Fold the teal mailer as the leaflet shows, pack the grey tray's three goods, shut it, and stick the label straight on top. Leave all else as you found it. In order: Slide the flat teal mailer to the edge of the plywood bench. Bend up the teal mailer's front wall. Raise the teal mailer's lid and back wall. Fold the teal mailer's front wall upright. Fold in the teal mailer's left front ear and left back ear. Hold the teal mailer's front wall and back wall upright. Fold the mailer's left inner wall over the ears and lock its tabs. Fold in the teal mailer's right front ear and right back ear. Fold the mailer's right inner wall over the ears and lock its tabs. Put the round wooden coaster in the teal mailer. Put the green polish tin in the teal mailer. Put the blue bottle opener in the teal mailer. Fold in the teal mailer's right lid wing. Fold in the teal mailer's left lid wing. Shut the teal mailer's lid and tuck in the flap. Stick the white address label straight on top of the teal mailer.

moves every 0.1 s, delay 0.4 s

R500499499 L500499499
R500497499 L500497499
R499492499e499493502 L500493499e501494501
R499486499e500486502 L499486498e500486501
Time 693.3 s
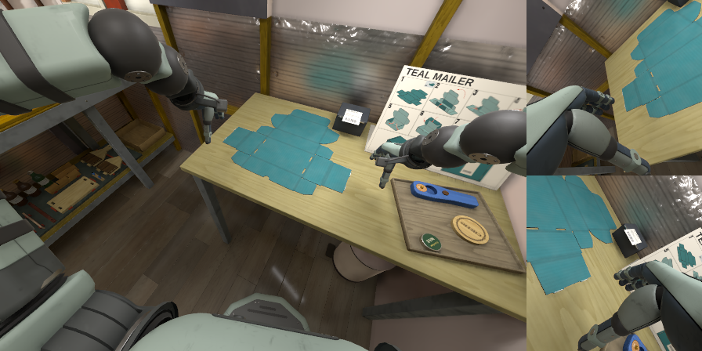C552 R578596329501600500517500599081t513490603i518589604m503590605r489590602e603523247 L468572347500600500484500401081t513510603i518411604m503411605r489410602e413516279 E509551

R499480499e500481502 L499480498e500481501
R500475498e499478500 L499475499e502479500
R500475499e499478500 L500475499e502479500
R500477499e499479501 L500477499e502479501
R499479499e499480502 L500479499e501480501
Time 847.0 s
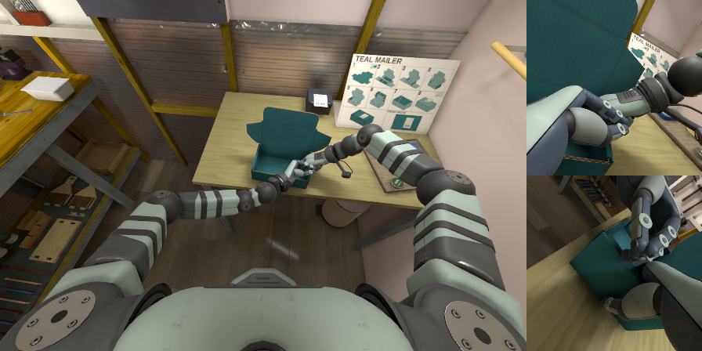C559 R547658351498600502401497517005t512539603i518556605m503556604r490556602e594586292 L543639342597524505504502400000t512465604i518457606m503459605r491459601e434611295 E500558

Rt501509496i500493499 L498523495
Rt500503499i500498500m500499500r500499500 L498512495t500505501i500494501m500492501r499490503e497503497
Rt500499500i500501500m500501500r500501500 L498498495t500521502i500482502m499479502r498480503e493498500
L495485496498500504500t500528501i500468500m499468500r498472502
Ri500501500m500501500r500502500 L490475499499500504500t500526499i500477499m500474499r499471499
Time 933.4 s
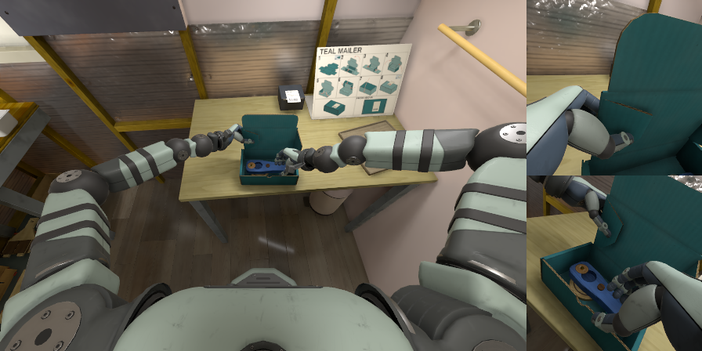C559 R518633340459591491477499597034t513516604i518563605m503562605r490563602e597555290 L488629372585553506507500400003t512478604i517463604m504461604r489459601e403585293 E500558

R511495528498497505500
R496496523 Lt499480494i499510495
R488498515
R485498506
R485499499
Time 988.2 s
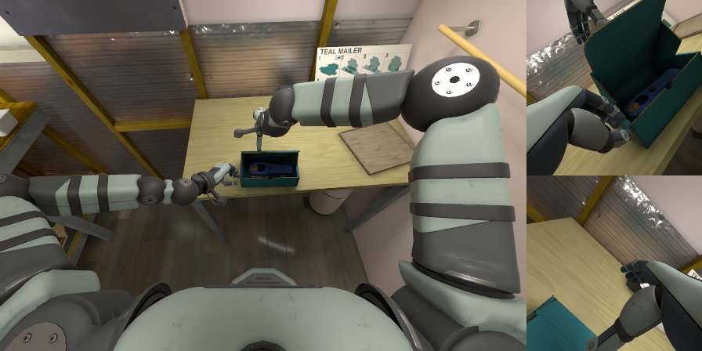C559 R495611361484598515494484599081t512468589i518603595m503604596r489604593e558535299 L474637331539591516475528407012t512473605i517448606m503448606r489448602e388569281 E500558

hold
hold
hold
Rt501498498
hold
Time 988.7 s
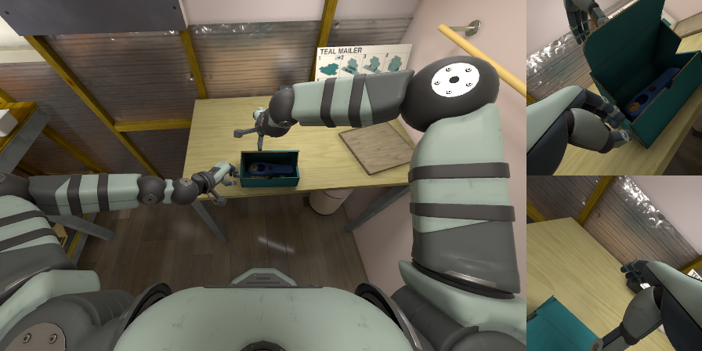C559 R495611361484598515494484599081t509469588i518603595m503604596r489604593e557535299 L474637331538591516474527407012t512473605i517448606m503448606r489448602e388569281 E500558

Rt502498498
hold
hold
hold
Rt502498498
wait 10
Rt501498499
hold
hold
hold
Rt500498498
hold
hold
hold
hold
hold
Rt499498498
hold
Rt499498499
hold
hold
Rt499498497
hold
Rt499499497
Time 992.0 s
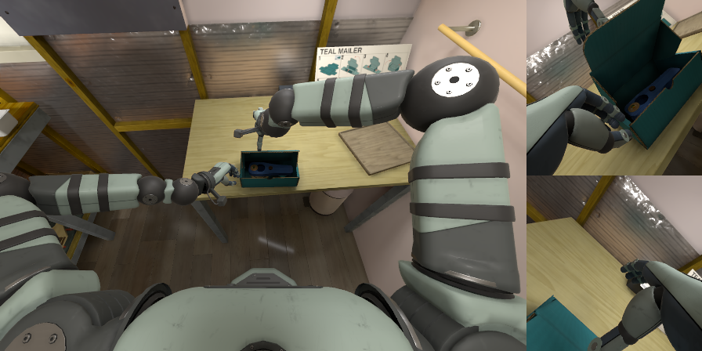C559 R495611361484598515494484599081t511469589i518603595m503604596r489604593e557535299 L474637331538591516474527407012t512473605i517448606m503448606r489448602e388569281 E500558

Rt498498497
Rt499498498
hold
hold
hold
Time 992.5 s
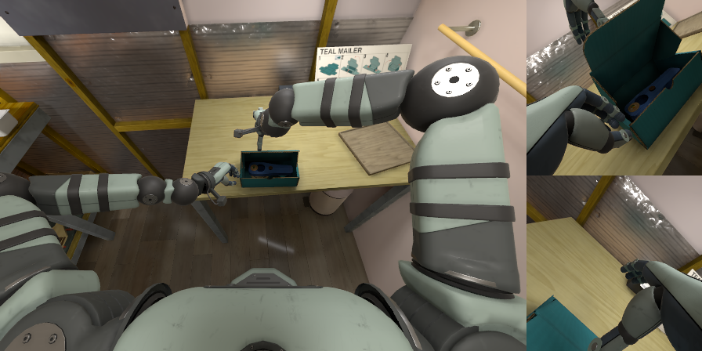C559 R495611361484598515494484599081t510469588i518603595m503604596r489604593e557535299 L474637331538591516474527407012t512473605i517448606m503448606r489448602e388569281 E500558

Rt501498498
hold
hold
Rt501498498
hold
hold
Rt502498498
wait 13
Rt501498499
hold
hold
hold
hold
hold
Rt500498498
hold
hold
hold
hold
hold
Rt499498498
hold
hold
Rt500498499
hold
hold
hold
hold
hold
hold
hold
hold
hold
L495499509494501499500t500501500i500499500m500499500r500499500
L489498519488502499500t500505500i500496500m500495500r500495500
L486496523485502499500t500508500i500492500m500492500r500492500
L486496523484501498500t500510500i500490500m500490500r500490500
L488497523483501498500t500511500i500489500m500489500r500489500
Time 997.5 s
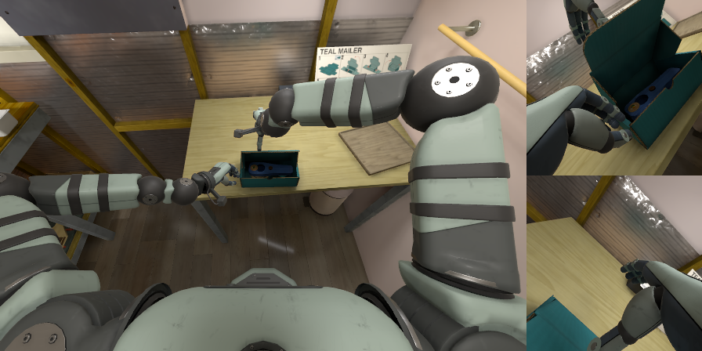C559 R495611361484598515494484599081t511469588i518603595m503604596r489604593e557535299 L474637332539591515474526407012t512473605i517448606m503448606r489448602e388567281 E500558

L491498524483502498500t500511500i500489500m500489500r500489500
Rt499499498 L496498529484502498500t500512500i500489500m500489500r500489500
L502499534484502498500t500511500i500490500m500490500r500490500e531501528
L509502539484503498500e542507534
L516504539485503498500e553508536
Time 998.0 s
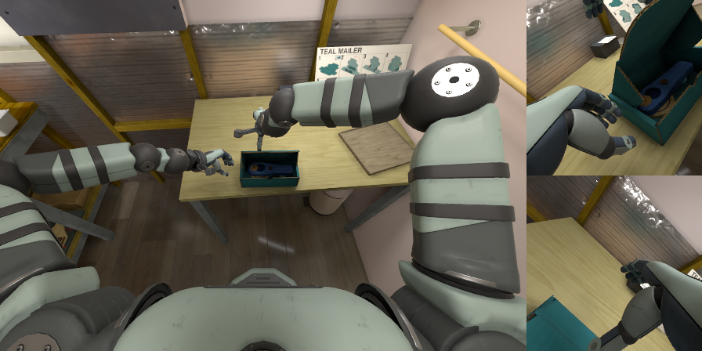C559 R495611361484598515494484599081t511469588i518603595m503604596r489604593e557535299 L467636343542590490472502404034t512484605i517437606m503437606r489437602e391561285 E500558

L522505531489502498500e554509530
L523508519493501499500
L522510508
Rt501498498 L520511501
L512506499
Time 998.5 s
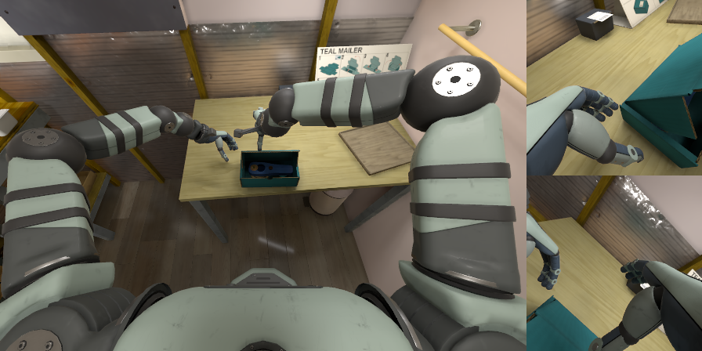C559 R495611361484598515494484599081t510469588i518603595m503604596r489604593e558534299 L471636363544580459466473410061t512498605i517424606m503424606r489423602e416562302 E500558

L504502498
hold
hold
Rt502498498
hold
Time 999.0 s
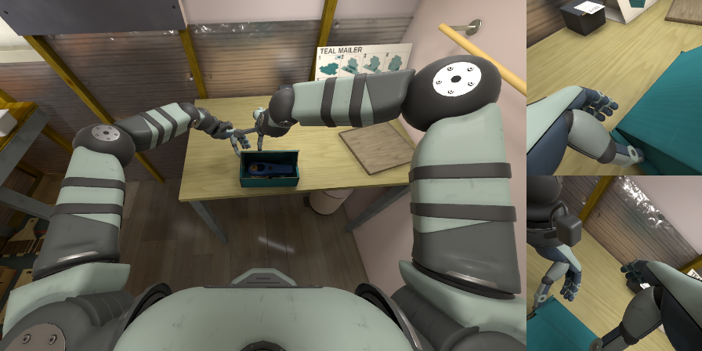C559 R495611361484598515494484599081t510469588i518603595m503604596r489604593e557534299 L480641367544578456466469411062t512498605i517424606m503424606r489423602e425566306 E500558

Rt502498499
hold
hold
hold
hold
hold
hold
Rt500498498
hold
hold
hold
Rt499499499
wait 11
Rt500498499
hold
hold
Rt498499498
Rt499499498
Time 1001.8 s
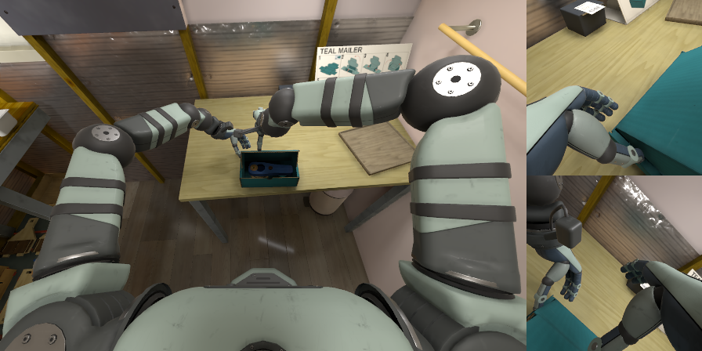C559 R495611361484598515494484599081t511469588i518603595m503604596r489604593e557534299 L480641367544578456466469411062t512498605i517424606m503424606r489423602e425566306 E500558

hold
Rt500499499
hold
hold
Rt501499499
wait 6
Rt501498499
hold
hold
hold
hold
L501503494
Rt500499499 L501508489
L501509491
L501509495
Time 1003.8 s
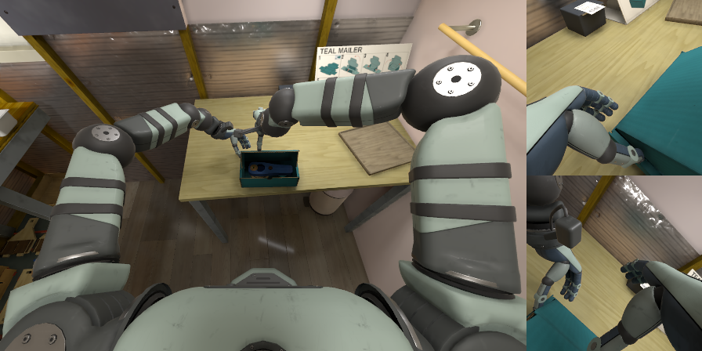C559 R495611361484598515494484599081t512469588i518603595m503604596r489604593e557534299 L480641367544578456466469411062t512498605i517424606m503424606r489423602e425566306 E500558

L501509496
Rt500499499 L500510497
L501513496
L502514494t497496500m500500499
L502512494t495493500
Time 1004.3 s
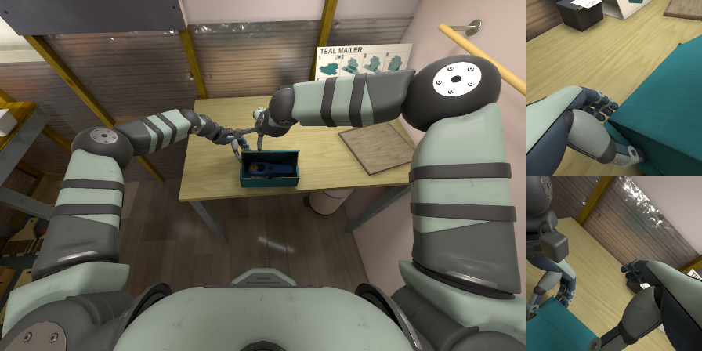C559 R495611361484598515494484599081t511469588i518603595m503604596r489604593e557534299 L480645364544578456466469411063t513499605i517424606m503424606r489423602e423567305 E500558

Lt492491501
Lt490490500
Lt489489500
Lt488488500
Lt487487500
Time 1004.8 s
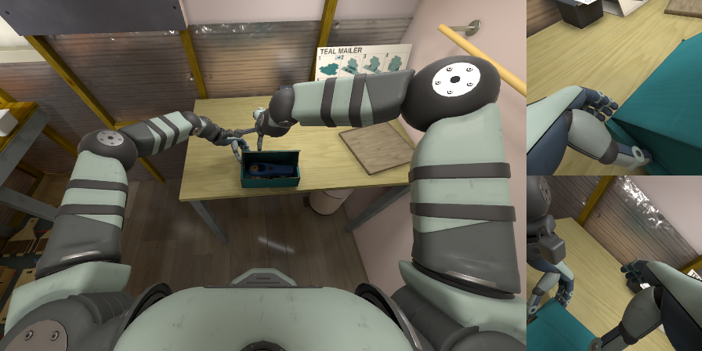C559 R495611361484598515494484599081t511469588i518603595m503604596r489604593e557535300 L480647365545577455465468412067t519504604i517424606m503424605r489423602e424569306 E500558

Lt486486500
Lt485485500
Lt485484499
Lt484483499
Lt484482499
Lt484481499
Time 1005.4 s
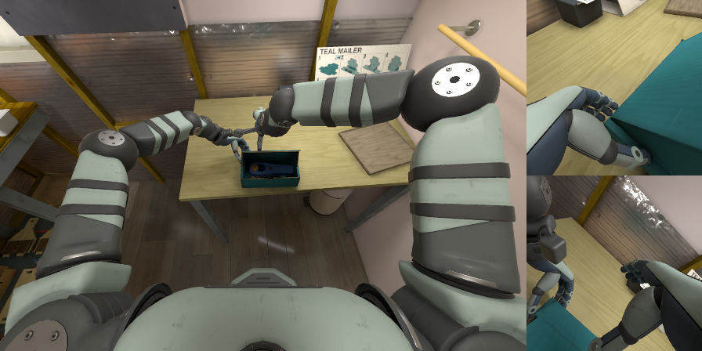C559 R495611361484598515494484599081t511469588i518603595m503604596r489604593e557535300 L480647365544577454465468412067t518503604i517424606m503424605r489423602e425569306 E500558

Lt484480498
Rt501499499 Lt484479498
Lt483479498
Lt483478498
Lt483477498
L500513497t483477497
Rt500499499 Lt483476497
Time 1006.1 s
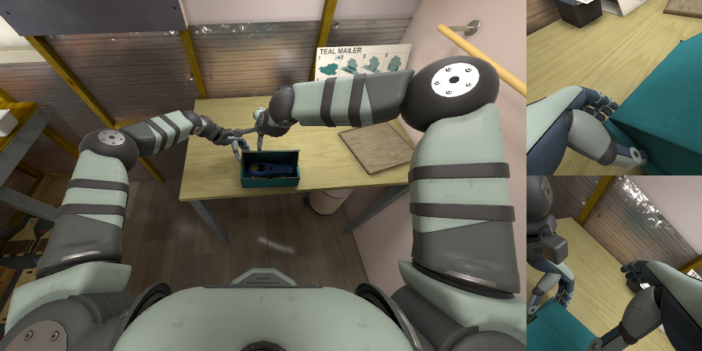C559 R495611361484598515494484599081t511469588i518603595m503604596r489604593e557535300 L480646365544577454466467412065t515502604i517424606m503424605r489423602e425569307 E500558

Lt483475497
Lt483474497
hold
Lt483473496
hold
R500501499 Lt483472496
R500508490501500499500 Lt483472496
R500517479502500499500 Lt483471496
R500525473504501498500
R499530473505502497500e484513507 Lt484470495
R499535476506503497500
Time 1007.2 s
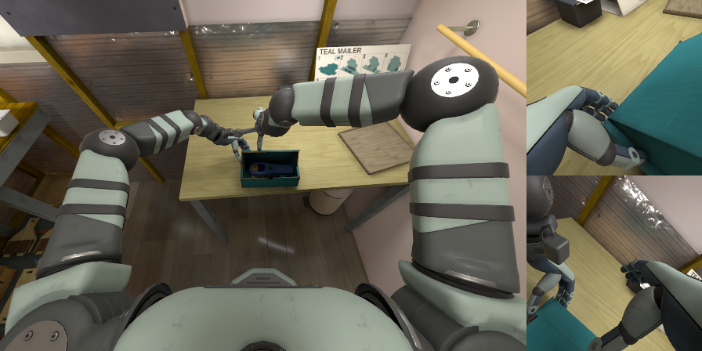C558 R495611361484598515494484599081t511469588i518603595m503604596r489604593e557535301 L481646365544577454466467412064t514501604i517424606m503424605r489423602e425569307 E500558

R498536481507504497500 Lt485470495
R498535486508504497500 Lt486470495
R499534491508503498500 Lt486470495
R500530496510502499500 Lt486470495
R501523500511501500500t501498500
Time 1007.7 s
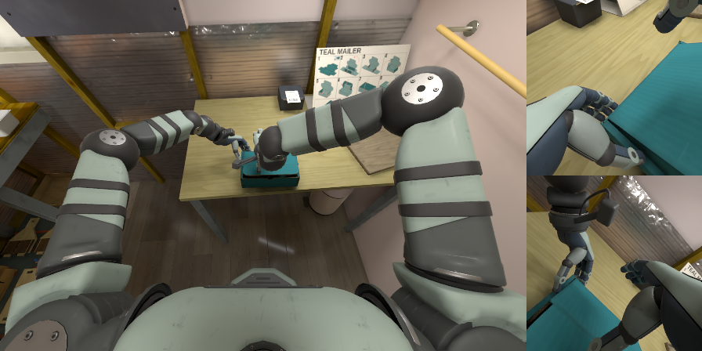C558 R495624348488597523496476597081t511469588i518603595m503604596r489604593e551540303 L481646365544577454466467412064t513500604i517424606m503424605r489423602e425569308 E500558

R501513502508501500500 Lt486470495
Lt487470496
R501502503t501500499
R501501503501500500500t500500498
Rt501500498 Lt487471496
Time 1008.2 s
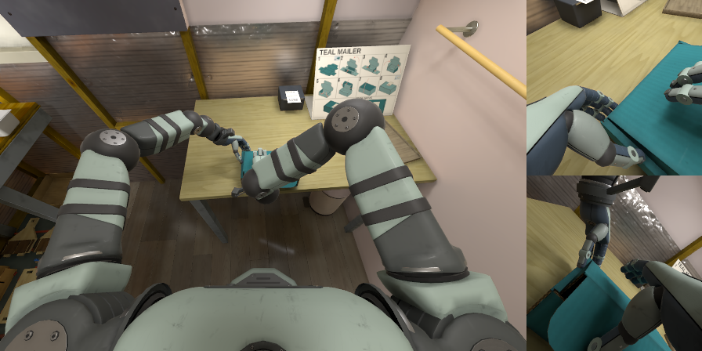C558 R494640344493592539498461592081t511469588i518603595m503604596r489604593e535554306 L481646365544577454466467412063t513499604i517424606m503424605r489423602e425569308 E500558

Rt497500499
Rt498500499 Lt487471496
Rt498500499 Lt487472497
hold
Lt487473497
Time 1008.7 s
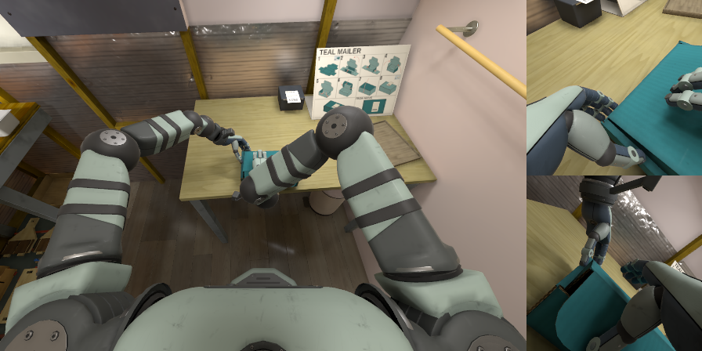C558 R494641344493591542498458591081t512469588i518603595m503604596r489604593e533556306 L481646365544577454466467412063t513500604i517424606m503424605r489423602e425569308 E500558

hold
Lt487473497
hold
hold
hold
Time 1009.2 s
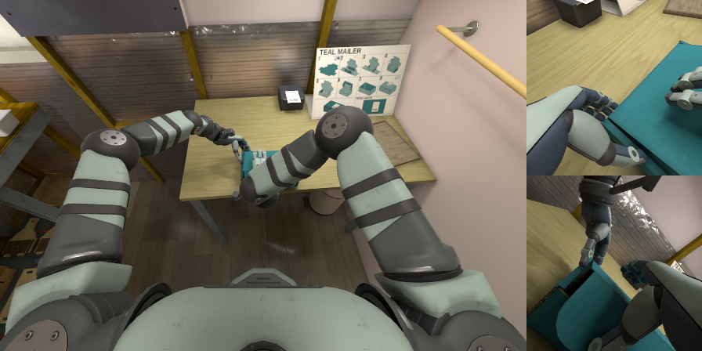C558 R494641344493591542499458591081t511469588i518603595m503604596r489604593e533556306 L481646365544577454466467412064t514500604i517424606m503424605r489423602e425569308 E500558

Lt487474498
Rt500500499
hold
hold
hold
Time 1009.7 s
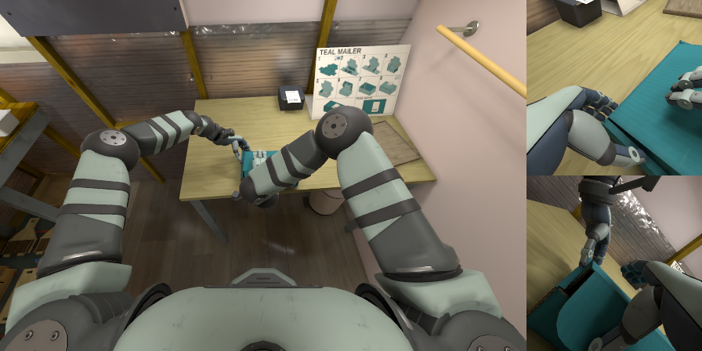C558 R494640344493591542499458591081t510469588i518603595m503604596r489604593e533556306 L481646365544577454466467412064t514501604i517424606m503424605r489423602e425569308 E500558

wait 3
Rt501499500
Lt487474498
hold
Rt499500499
Rt498500499
Rt499500499
Lt487473498
hold
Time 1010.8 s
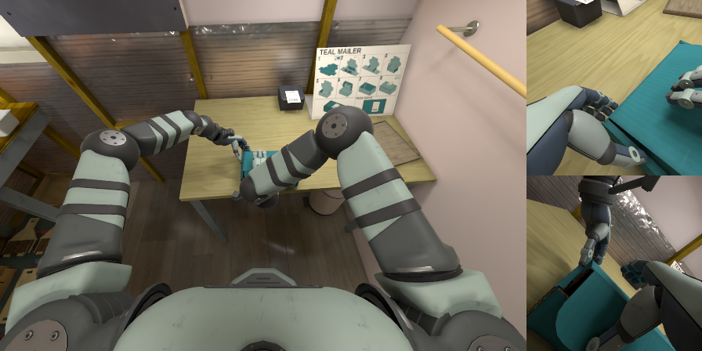C558 R494640344493591542498458591081t512468589i518603595m503604596r489604593e533556306 L480646365544577454466467412064t514501604i517424606m503424605r489423602e425569307 E500558

hold
hold
hold
Lt488473497
hold
hold
hold
Lt487473497
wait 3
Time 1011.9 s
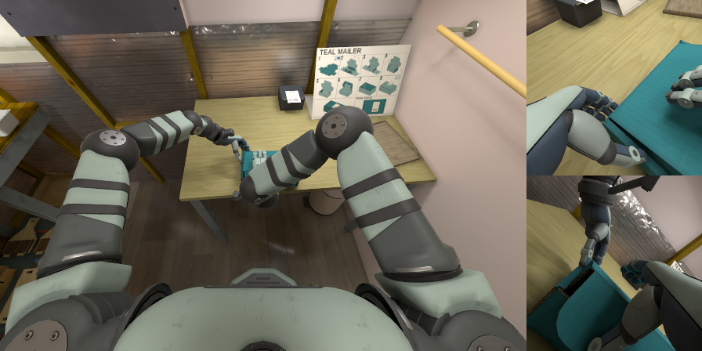C558 R494640344493591542499458591081t511469588i518603595m503604596r489604593e533556306 L480646365544577454466467412064t515501604i517424606m503424605r489423602e425569308 E500558

hold
hold
hold
hold
hold
hold
Lt486474497
Rt501500500
hold
hold
Lt486474498
Rt499500500
hold
hold
hold
hold
hold
hold
hold
hold
Lt486473497
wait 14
Rt499500501
hold
hold
Rt498500500
hold
Rt497501500 Lt485473497
Rt498501499
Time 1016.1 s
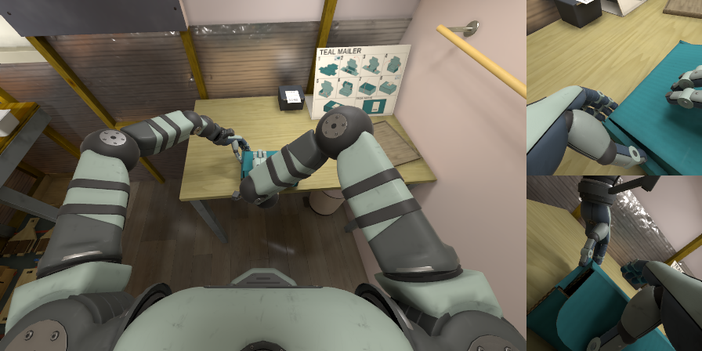C558 R494640344493591542498458591081t511469589i518603595m503604596r489604593e534556306 L480646365544577454466467412064t515500604i517424606m503424605r489423602e425569308 E500558

Rt498501500
Rt500501500
hold
hold
hold
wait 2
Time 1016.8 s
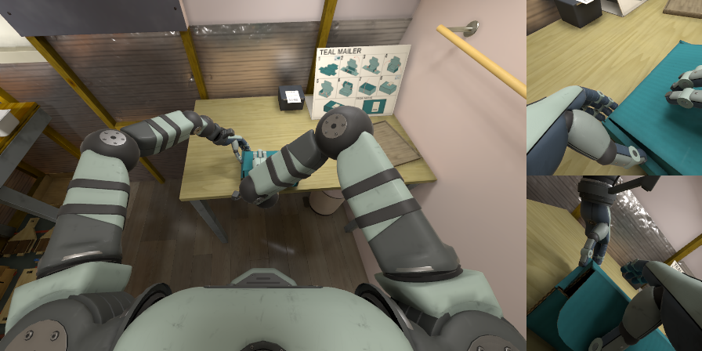C558 R494640344493591542499458591081t510469588i518603595m503604596r489604593e534556306 L481646365544577454466467412064t515500604i517424606m503424605r489423602e425569308 E500558

Rt501500500
hold
hold
Lt485472497
hold
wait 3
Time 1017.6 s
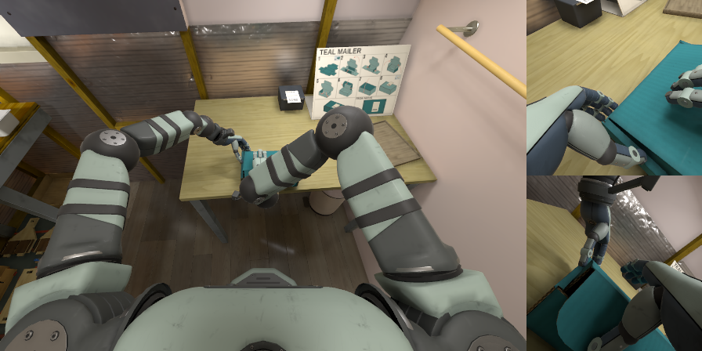C558 R494640344493591542499458591081t511469588i518603595m503604596r489604593e534556306 L481646365544577454466467412064t515500604i517424606m503424605r489423602e425569308 E500558

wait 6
Rt500500501
hold
hold
hold
Rt499501500
Rt498501500
Rt499501500
hold
hold
Lt486472496
R501501502
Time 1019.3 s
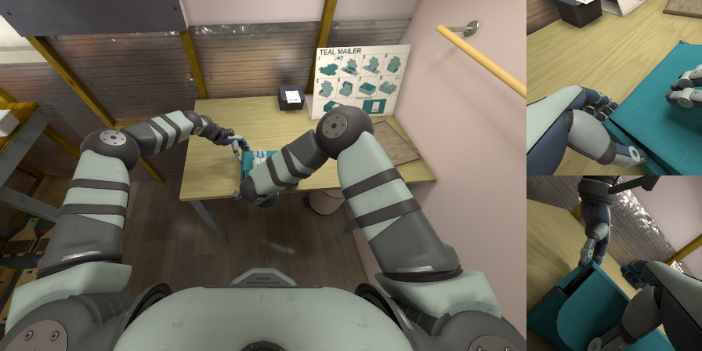C558 R494640344493591542499458591081t511469588i518603595m503604596r489604593e534556306 L481646365544577454466467412064t515500604i517424606m503424605r489423602e425569308 E500558

hold
Rt500501500
Lt486472497
hold
Lt485473497
Rt500501501
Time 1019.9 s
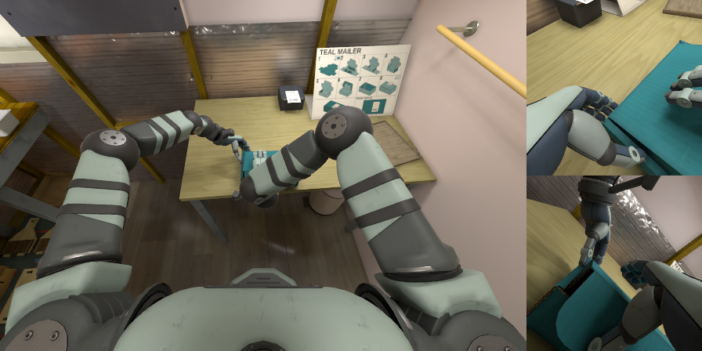C558 R494641344493591542499458591081t511469588i518603595m503604596r489604593e533556306 L481646365544577454466467412064t514500604i517424606m503424605r489423602e425569308 E500558

hold
Rt501501501 Lt485473497
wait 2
R501499502500500501500 Lt485473497
R502492502498499501500t500501501
R503484502496498501500
R503479503494498502500t499501501 Lt485474497
R503477505493497502500
R502475510492497501500
R502473515491497502500 L500512498
R502471520491496503500e535481494 L501502500
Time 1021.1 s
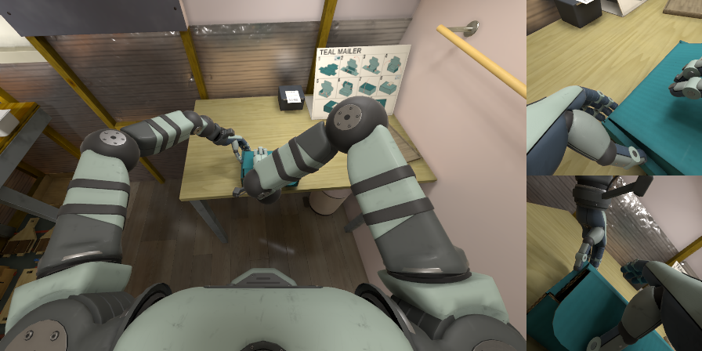C558 R495636344491592538498462592081t512469588i518603595m503604596r489604593e537551305 L481646365544577454466467412064t514501604i517424606m503424605r489423602e425569308 E500558

R502471522492495503500e532486494 L500490503
R502473522493496503500t498501500e524490494 L488481504
R502477517495496503500t500502503 L477475499t497490499
R500485506t501504505 L472479484507499500500t508513503
R499493499t502504505 L475487472511499501500t510520503
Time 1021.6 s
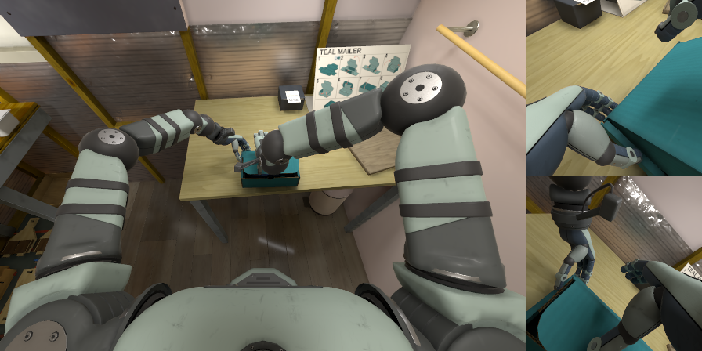C558 R496622350486596522494477597081t512469588i518603595m503604596r489604593e552538302 L480645365544577454466467412056t505493604i517424606m503424605r489423602e425568307 E500558

R499498497 L481493470511499501500t511518502
Rt501502501 L488498476508499501500t507510500
Rt500501501 L495500487504500500500
L500501495501500500500
L502500499
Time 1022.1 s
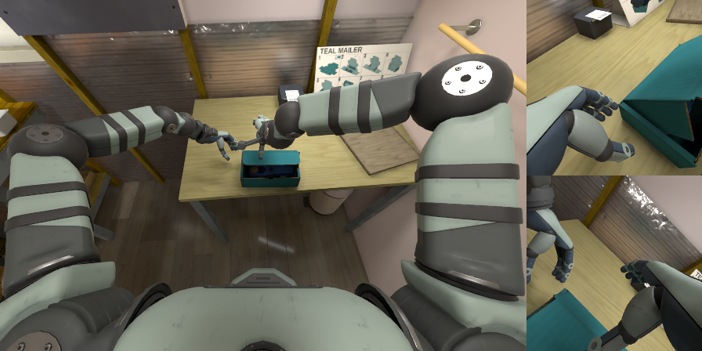C559 R496614355482597515490483598081t512474594i518603595m503604596r489604593e560534299 L469636358544582464468477408054t507491605i517424606m503424605r489423602e409559299 E500558

Lt500501500
L501499498
hold
L501500498
R501500498
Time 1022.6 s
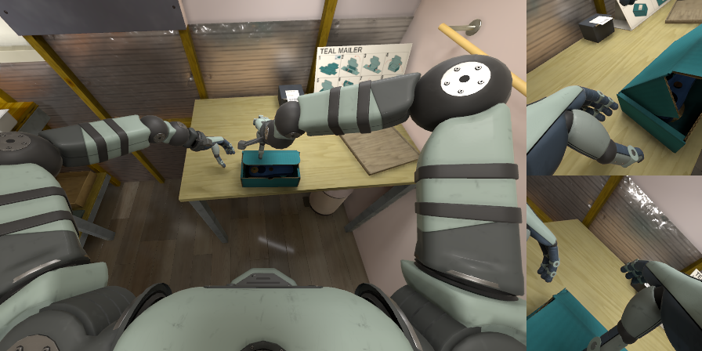C559 R496614355482597515490483598081t512475595i518603595m503604596r489604593e560534298 L466636354544584469468483407061t513497605i517424606m503424605r489423602e401558293 E500558

hold
hold
hold
L508500511496501500500
L515501524492502499500
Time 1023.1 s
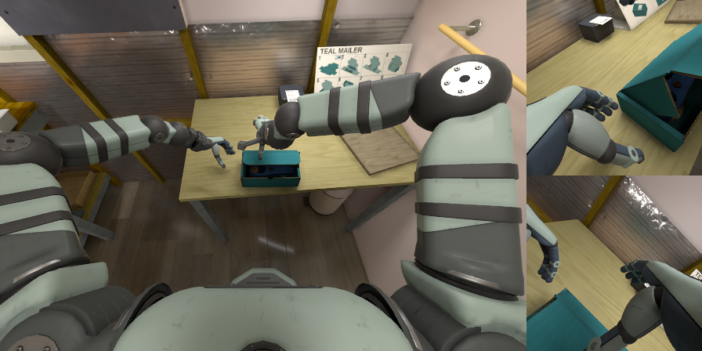C559 R496614355482597515490483598081t512475595i518603595m503604596r489604593e560534298 L466636353544584469468483407062t512498605i517424606m503424605r489423602e401558293 E500558

L522503530490502499500
L525505529490502499500
L526508518
L523511504499500500500
L515512495
L507511491
